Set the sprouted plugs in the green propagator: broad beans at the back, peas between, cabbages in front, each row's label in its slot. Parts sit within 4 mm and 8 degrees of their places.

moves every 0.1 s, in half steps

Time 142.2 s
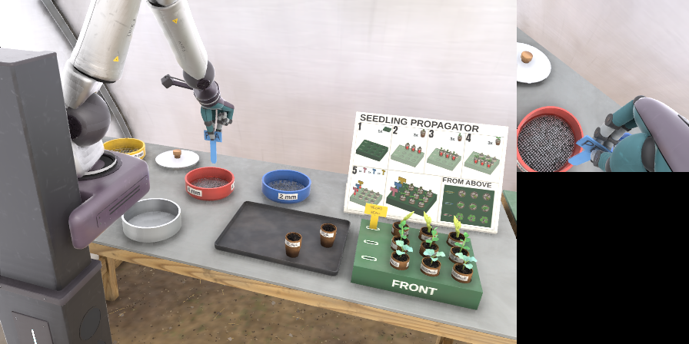C526 R475614535501600504528496596000t515540624i524553625m506553625r490543556l478542550e451496453

R649502411
R650504409
R648504408
R648504408
R647506407503502499500
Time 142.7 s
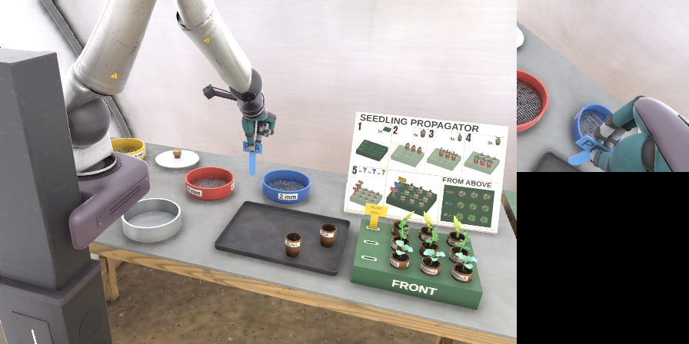C526 R500615519501600505528495596000t515540624i524553625m506553625r490543556l478542550e462504435

R645508406
R645510406
R643512405
R643512405
R641514404501500498500
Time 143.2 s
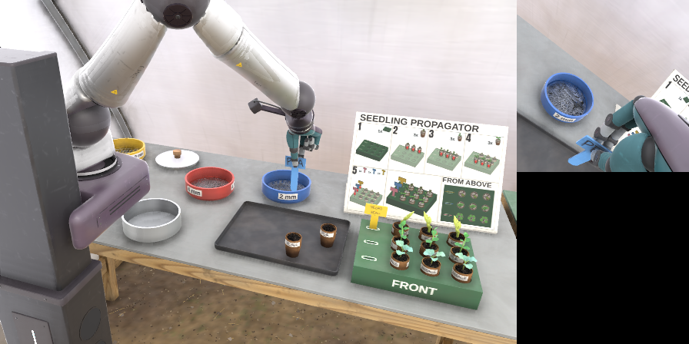C526 R531617500501600506529494596000t515540624i524553625m506553625r490543556l478542550e470514423

R641516404
R640520403
R640522403
R637526404
R630532409
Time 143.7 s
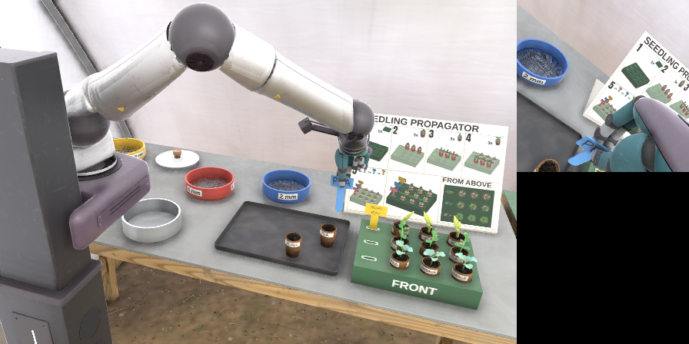C526 R558621481502600507529493596000t515540624i524553625m506553625r490543556l478542550e480529418

R617538416
R597542430
R572546448
R545542468
hold
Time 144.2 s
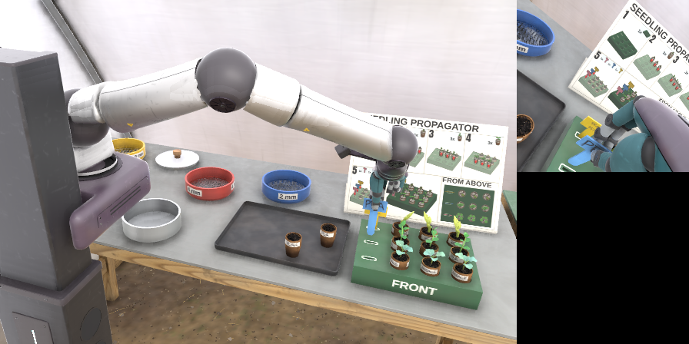C526 R574629470502600507529493596000t515540624i524553625m506553625r490543556l478542550e489545419

hold
hold
hold
R498500499
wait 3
R496500503
hold
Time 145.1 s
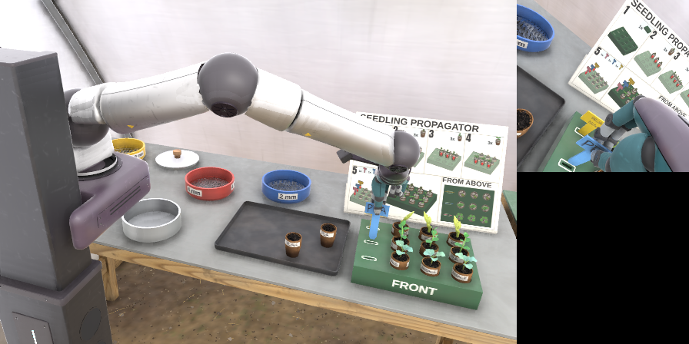C526 R575630469502600506529493596000t515540624i524553625m506553625r490543556l478542550e490547419

hold
R496498503
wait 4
R497500496502496501500
R497504494502492501500
R498506492500490500500
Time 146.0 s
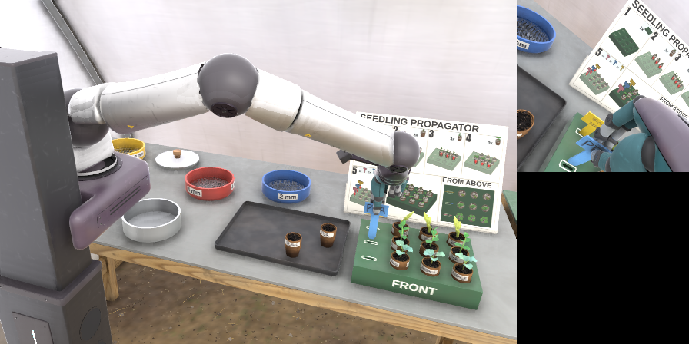C526 R575630469502600507528493596000t515540624i524553625m506553625r490543556l478542550e490547419

R497508494
R496506498
R498506499
R497506501
R499508502
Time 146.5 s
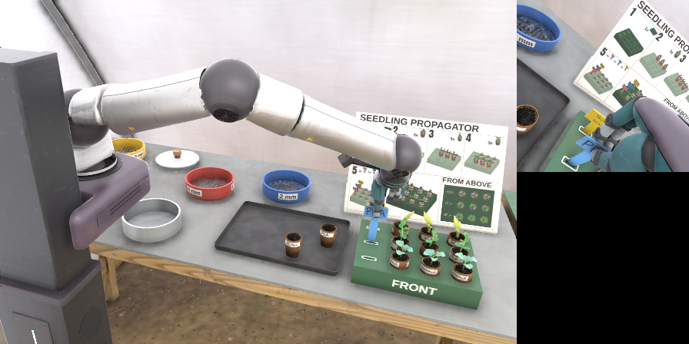C526 R575632468501600507524493597000t515540624i524553625m506553625r490543556l478542550e491549419

R499510502
R499512502497500501500
R499512502496500503500
R500512504495500502500
R500512504
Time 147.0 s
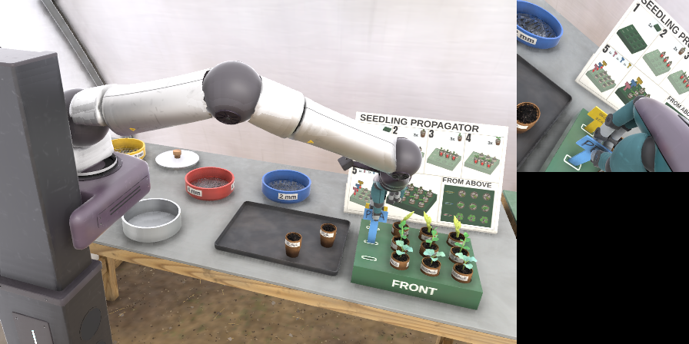C526 R575634469501600505524495597000t515540624i524553625m506553625r490543556l478542550e492550420

R499512502
R497514501
R497514501
R497514501
R497514501t500514494m500494497
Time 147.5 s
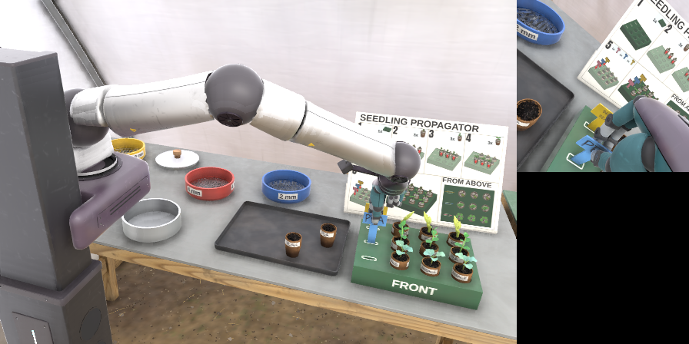C526 R575637469501600504524496597000t515540624i524553625m506553625r490543556l478542550e492552421

R498514499
R498514499
R498510499
R497506501
hold
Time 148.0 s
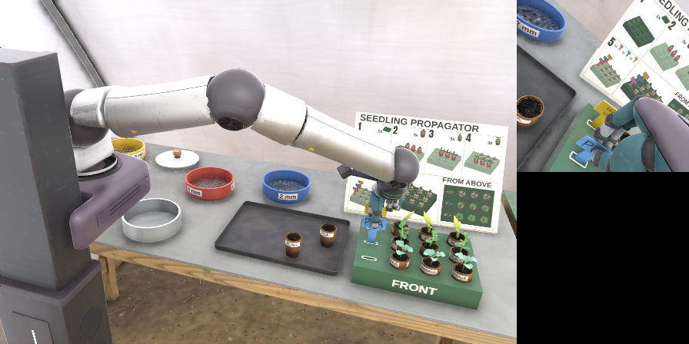C526 R575640469501600504524496597000t515540624i524553625m507553625r490543556l478542550e493553421

hold
hold
R500496500t500510497i499495498m499496498
R500490500t500503499i500499499m500499499
R498470499t500499500i500501500m500501500
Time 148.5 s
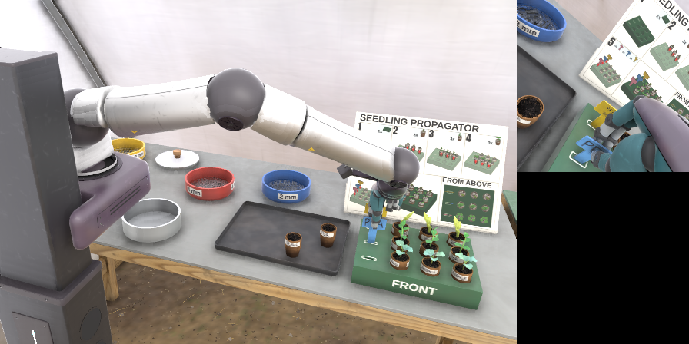C526 R575640469501600504524496597000t515540624i524553625m507553625r490543556l478542550e493553421

R495450502t500497500i500504500m500503500
R485430507t500495500i500506500m500506500
R469422519t500488500i500511500m500512500r500499502l500499501
R439420540t500491500m500509500r500498506l501498505
R410426560t500495500r500498504l501497505
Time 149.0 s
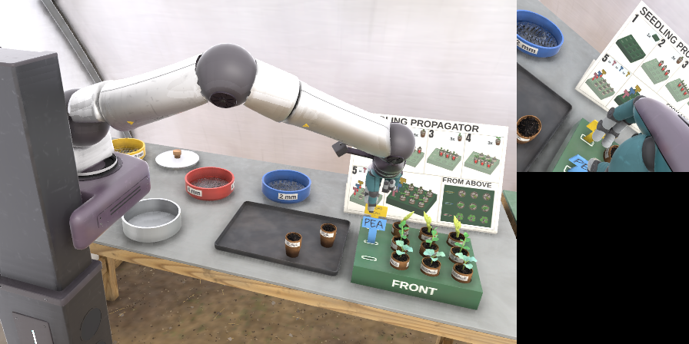C526 R571628471501600504524496597020t515529624i524564625m507564625r490542558l478541552e489543420

R384438575r500498506l501499506
R366450586499500502500r500499505
R357460590
R355466594r500500502l500500502
R352472595r500500501
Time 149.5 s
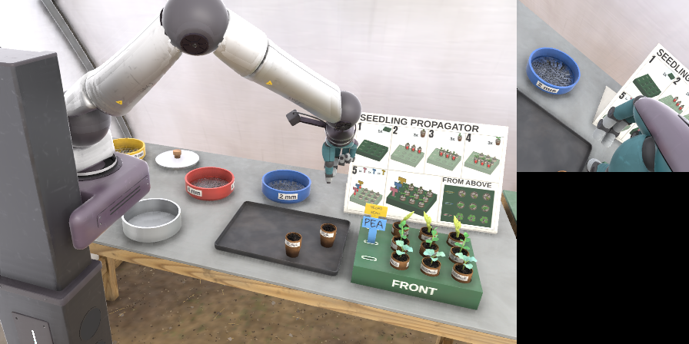C526 R545618489500600504524496597022t515529624i524566625m507565625r490540565l479539559e478524421

R352476595r500500501
R351482594
R351484594500502500500
R351486594
R350486596
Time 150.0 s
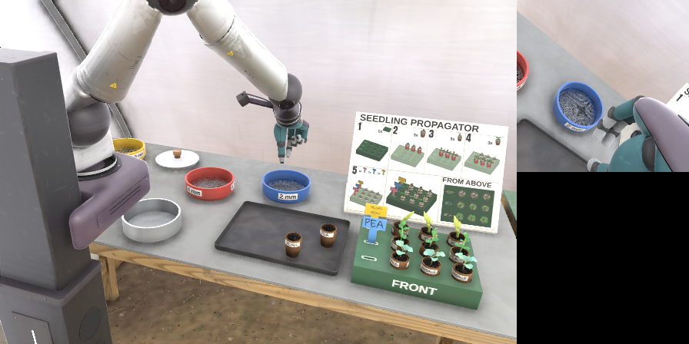C526 R518614508501600504525496597022t515529624i524566625m507565625r490540566l479539559e467510427

R351490597
R351492597499500502500
R352494595
R351494594497500501500
R351494594
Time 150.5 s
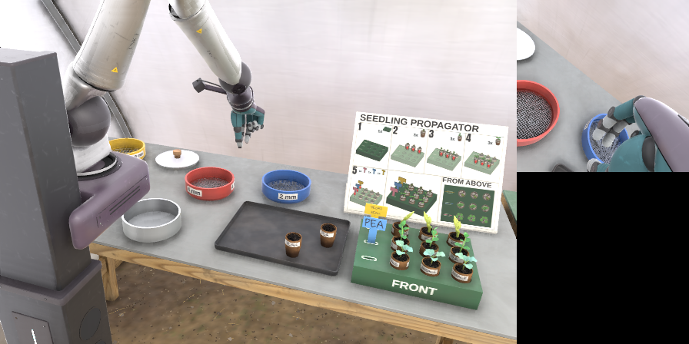C526 R490613527500600503525497597022t515529624i524566625m507565625r490540566l479539559e459501440

R353496593
R360498590500502500500
R364498585
R377498579
R388498571
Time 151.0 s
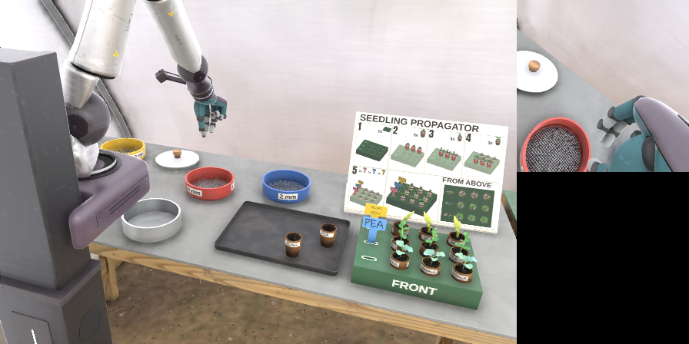C526 R464613544500600502526498596022t515529624i524566625m507565625r490540566l479539559e446494460

R398498565500500500500
R406498560
R409498558
R413498555
R416500554
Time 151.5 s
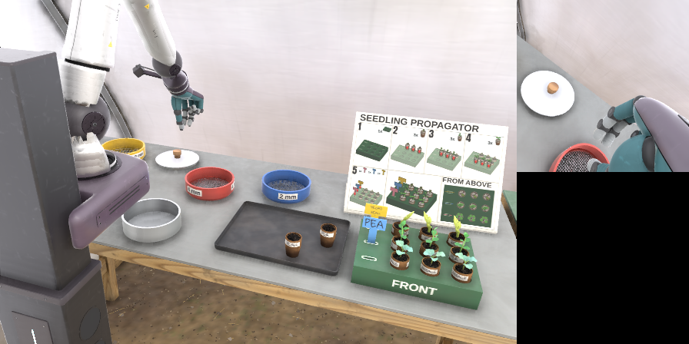C526 R447613555500600502527498596022t515529624i524566625m507565625r490540566l479539559e432492474

R417500552
R417500552500500500500
R416502554
R413502555
R406502560
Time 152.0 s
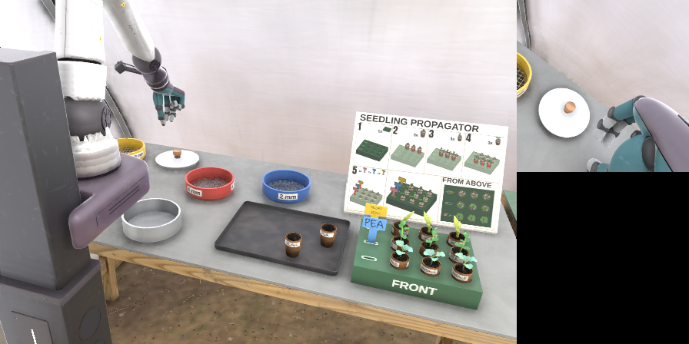C526 R431614566500600501527499596022t515529624i524566625m507565625r490540566l479539559e415493484

R400502562501502498500
R388502571
R374504579
R363504587500500500500
R356506592
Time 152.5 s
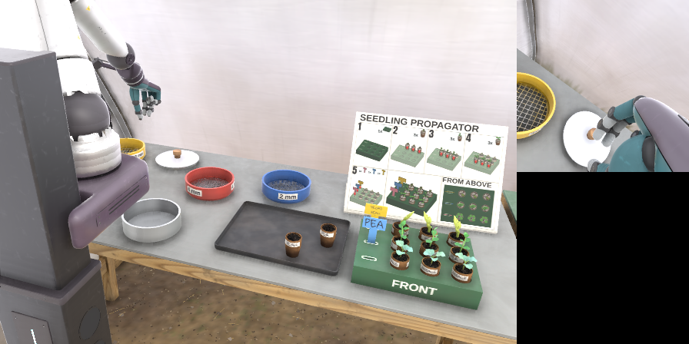C526 R412615579500600501528499596022t515529624i524566625m507565625r490540566l479539559e387501492

R353508593500500500500
R353510593
R353514593
R353516593
R354520591500500500500
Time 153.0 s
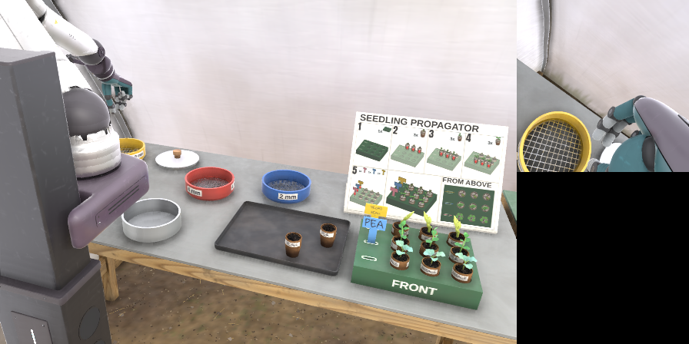C526 R381618600500600501528499596022t515529624i524566625m507565625r490540566l479539559e361521496

R354522591
R355526590
R357530590
R367534585
R380538578
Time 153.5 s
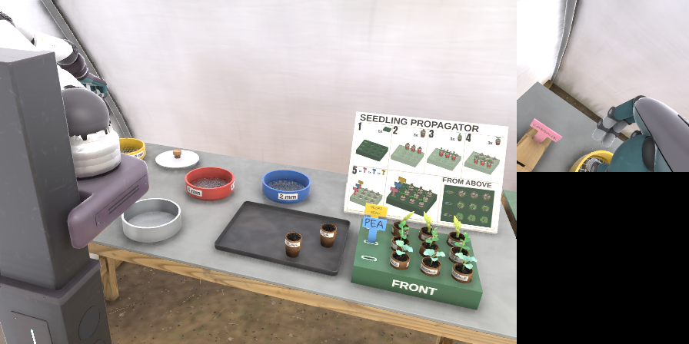C526 R354623618500600500528500596022t515529624i524566625m507565625r490540566l479539559e351544504

R403542561
R429544543
R455536523
R476522510
hold
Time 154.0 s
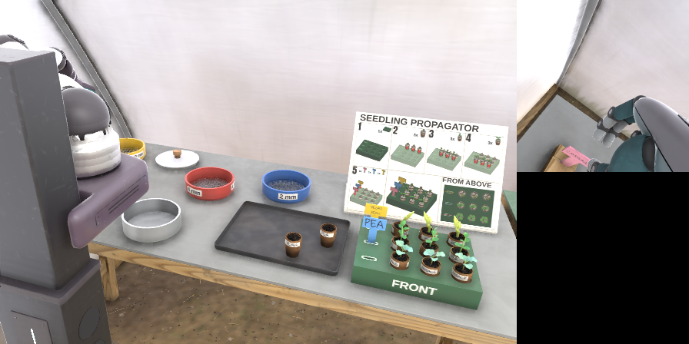C526 R342630625500600500528500596022t515529624i524566625m507565625r490540566l479539559e352559512

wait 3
R501498498
R501498498500502500500
R502506496
R504520497
R505536496500500500500
